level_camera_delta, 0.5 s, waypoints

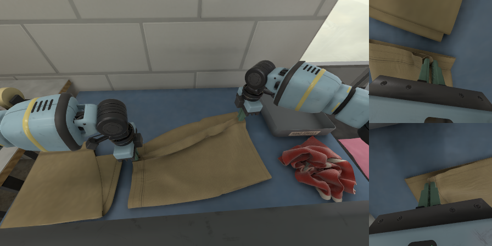R 239 484 410, 0 100 0, 12 0 -99, 2. L -176 490 237, 1 100 0, -13 0 99, 8. Base. Head -4 52. Camera 1332, 0 79 62, 100 0 0

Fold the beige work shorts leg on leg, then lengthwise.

R499522510500498500499 L500510506500498500492 E500499
